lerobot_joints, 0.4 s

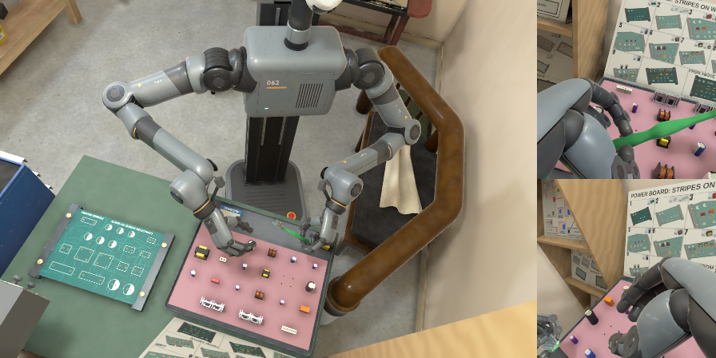R joints 4 76 -15 132 72 -34 67, 518 -161 210, -1 78 -63, 100 -3 -5, 24, tips 17 26 124, 25 67 125, 6 67 125, -14 67 121. L joints 15 45 -48 126 12 -46 95, 508 4 117, 8 -72 -69, -99 -11 0, 2, tips 17 -32 107, 25 -56 109, 6 -45 64, -13 -42 57. Torso joints 656. Base. Camera 863 -225 1164, -48 13 -87, 11 99 8
{"right_j1.pos": 4.4, "right_j2.pos": 75.9, "right_j3.pos": -15.1, "right_j4.pos": 132.3, "right_j5.pos": 72.2, "right_j6.pos": -33.7, "right_j7.pos": 66.9, "right_grip.pos": 25, "right_thumb_x.pos": 16.8, "right_thumb_y.pos": 25.9, "right_thumb_z.pos": 123.7, "right_index_x.pos": 25.3, "right_index_y.pos": 66.9, "right_index_z.pos": 124.8, "right_middle_x.pos": 5.6, "right_middle_y.pos": 66.7, "right_middle_z.pos": 125.0, "right_ring_x.pos": -14.4, "right_ring_y.pos": 67.2, "right_ring_z.pos": 121.0, "left_j1.pos": 15.4, "left_j2.pos": 45.4, "left_j3.pos": -48.0, "left_j4.pos": 125.6, "left_j5.pos": 12.4, "left_j6.pos": -45.9, "left_j7.pos": 95.4, "left_grip.pos": 2, "left_thumb_x.pos": 17.1, "left_thumb_y.pos": -32.2, "left_thumb_z.pos": 107.3, "left_index_x.pos": 24.8, "left_index_y.pos": -56.1, "left_index_z.pos": 109.1, "left_middle_x.pos": 5.6, "left_middle_y.pos": -44.9, "left_middle_z.pos": 63.8, "left_ring_x.pos": -13.5, "left_ring_y.pos": -42.1, "left_ring_z.pos": 56.6, "t1.pos": 655.9, "forward.pos": 0.0, "left.pos": 0.0, "turn_left.pos": 0.0}

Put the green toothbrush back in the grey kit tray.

{"right_j1.pos": 7.6, "right_j2.pos": 79.5, "right_j3.pos": -18.1, "right_j4.pos": 135.3, "right_j5.pos": 56.3, "right_j6.pos": -47.0, "right_j7.pos": 79.3, "right_grip.pos": 25, "right_thumb_x.pos": 16.8, "right_thumb_y.pos": 26.0, "right_thumb_z.pos": 123.7, "right_index_x.pos": 25.8, "right_index_y.pos": 66.9, "right_index_z.pos": 124.8, "right_middle_x.pos": 5.6, "right_middle_y.pos": 66.8, "right_middle_z.pos": 125.0, "right_ring_x.pos": -14.7, "right_ring_y.pos": 67.7, "right_ring_z.pos": 121.5, "left_j1.pos": 22.9, "left_j2.pos": 47.8, "left_j3.pos": -55.4, "left_j4.pos": 125.5, "left_j5.pos": 13.1, "left_j6.pos": -56.1, "left_j7.pos": 88.4, "left_grip.pos": 0, "left_thumb_x.pos": 18.5, "left_thumb_y.pos": -37.5, "left_thumb_z.pos": 105.5, "left_index_x.pos": 24.8, "left_index_y.pos": -50.4, "left_index_z.pos": 106.2, "left_middle_x.pos": 5.6, "left_middle_y.pos": -45.0, "left_middle_z.pos": 63.8, "left_ring_x.pos": -13.2, "left_ring_y.pos": -41.3, "left_ring_z.pos": 57.1, "t1.pos": 656.6, "forward.pos": 0.0, "left.pos": 0.0, "turn_left.pos": 0.0}
